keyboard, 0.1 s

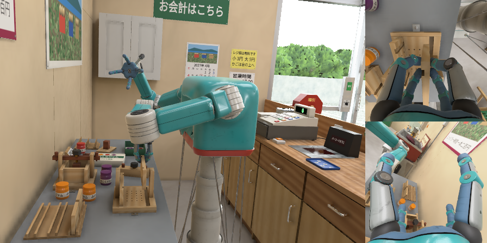R -256 55 1422, -3 7 -100, -99 13 4, 126, tips 0 -73 123, 72 0 123, 0 72 123, -72 0 123. L -140 398 1211, 0 100 -1, 57 0 82, 16, tips 0 14 123, 16 0 123, 0 -16 123, -14 0 123. Base. Camera 1332, 1 19 98, 100 -6 0

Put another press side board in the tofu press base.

L> f13 x15
